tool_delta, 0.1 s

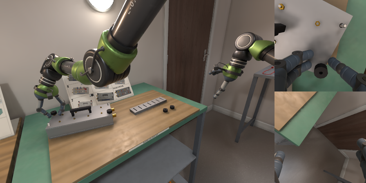R 403 258 672, -20 74 65, 20 -62 76, 126, tips 0 -75 146, 12 74 147, -12 74 147. L -418 315 544, 0 100 1, -81 0 -59, 27, tips 0 23 145, 12 -20 147, -12 -23 147. Base. Camera 404, -2 38 92, 100 6 0

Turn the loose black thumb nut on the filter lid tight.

R500500501i500500500m500500500 L464491501500501500499t500499500i500499500m500502499 B500500501
